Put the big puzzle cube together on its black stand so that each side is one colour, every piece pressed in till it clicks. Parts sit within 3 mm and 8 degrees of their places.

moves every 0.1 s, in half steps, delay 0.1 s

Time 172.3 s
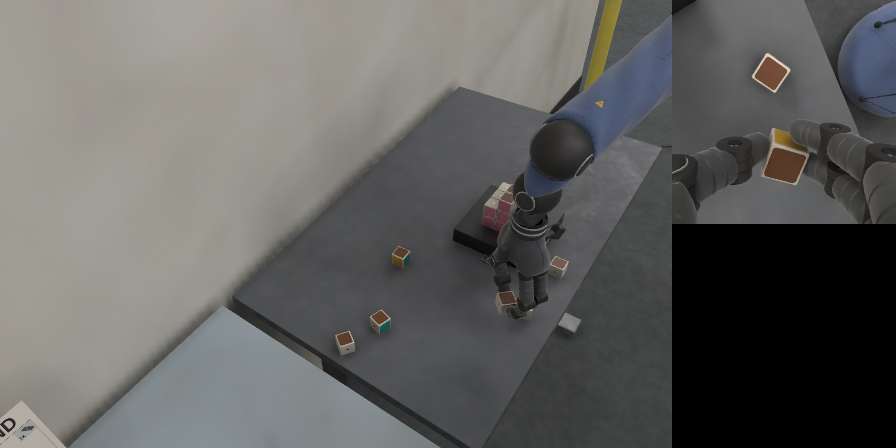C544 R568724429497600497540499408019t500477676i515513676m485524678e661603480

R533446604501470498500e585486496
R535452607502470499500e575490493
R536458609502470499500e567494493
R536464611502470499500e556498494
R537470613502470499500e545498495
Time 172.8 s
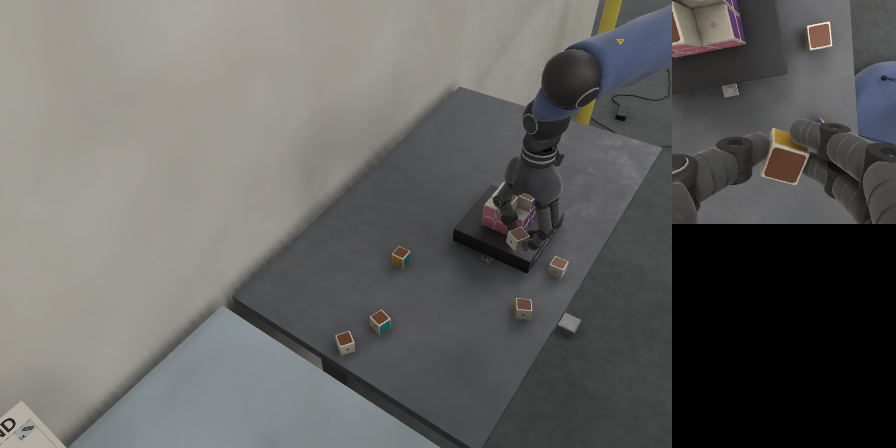C544 R578710458498600496564498424019t500477676i515513676m485524678e684599478

R536476615502470499500i500499500m500488497e536494492
R536486615502470499500e522474484
R534494615502470499500e510478486
R528512607502472499500
R520534592504474499500
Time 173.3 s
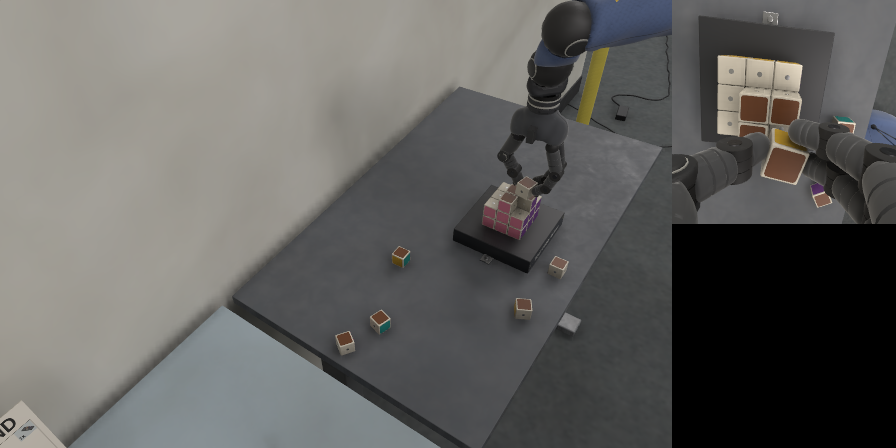C544 R588705493499600495585498447019t500477676i515513676m485524679e693596476

R511542562504480499500
R503538530502488499500
R500522508e494524513
hold
hold
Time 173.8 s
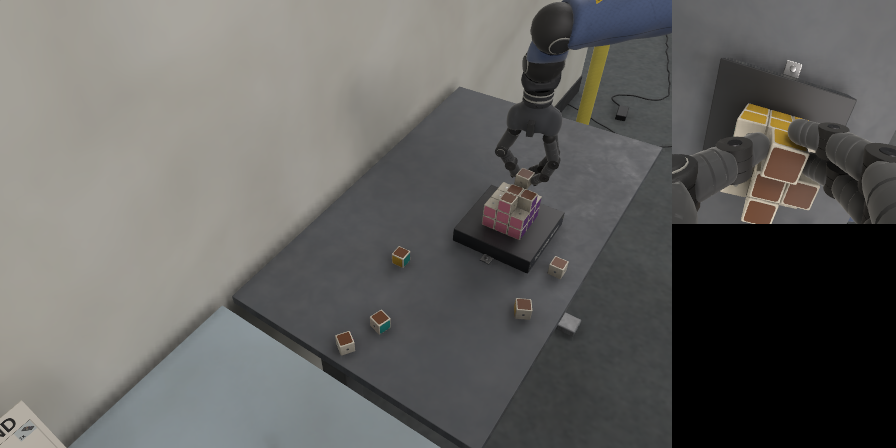C544 R591714505501600495591498459018t500477676i515512676m485524679e692600478

R499498498502500501500
R497500497
R492510493499496498500
R488518492495492494500
R490518493
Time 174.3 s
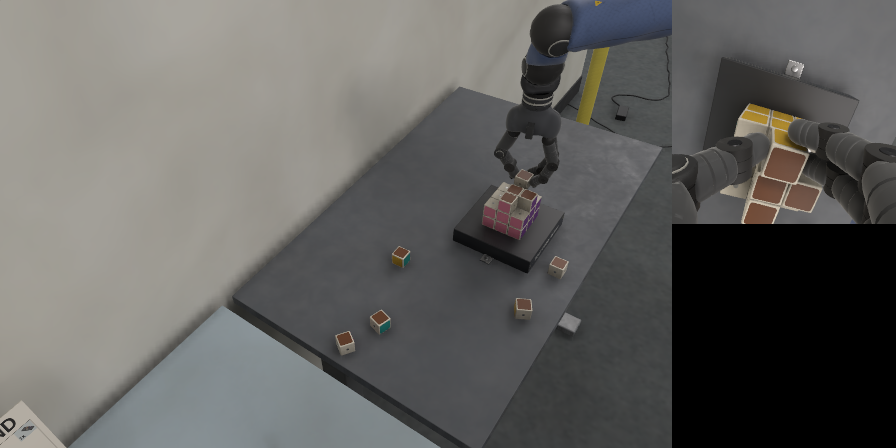C544 R590716505502600495592497461018t500477676i515512676m485524679e688601479

R494512492
R500504494498500499500
R499500496t500505499m500490497
Rt500502500m500497499
R499500496t500499500i500501500m500501500
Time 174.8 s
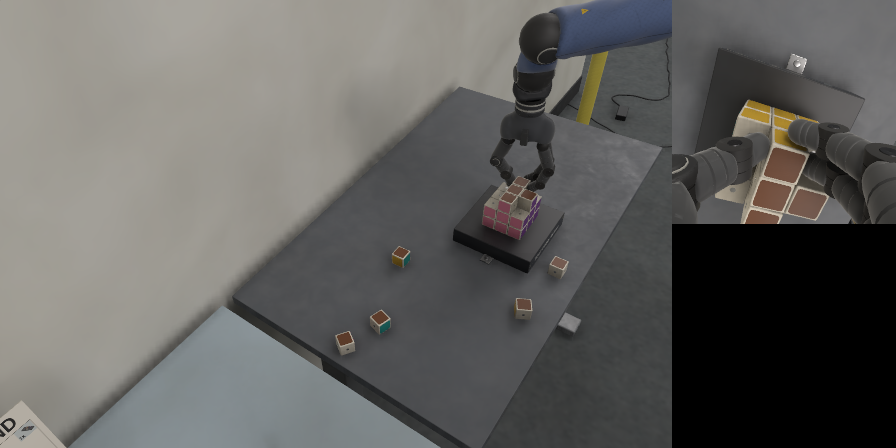C544 R589719504503600493592494462019t500477676i515512676m485524679e687602480

Rt500498500i500502500m500502500
Rt500496500i500504500m500503500
Rt500496500i500505500m500504500
Rt500494500i500512501m500505499
Rt500496500i500512501m500502499
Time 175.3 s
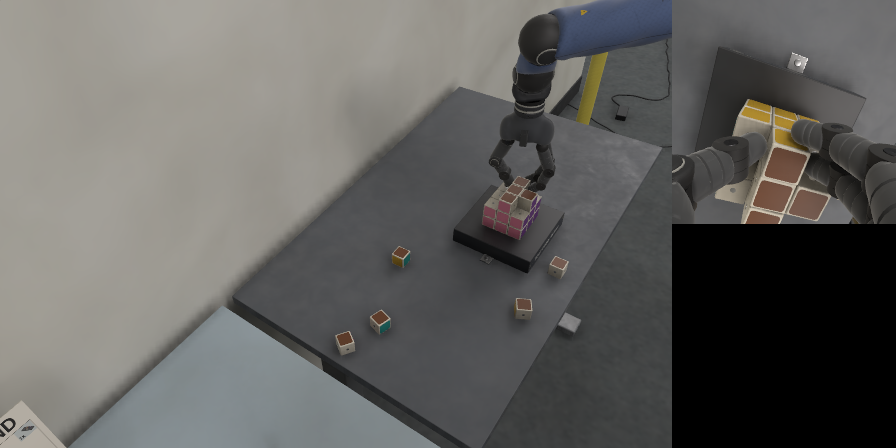C544 R589719504503600493592494462026t500473676i515516676m485528679e686602480

Ri500510502
hold
Ri500503501
R499492498
R499486498
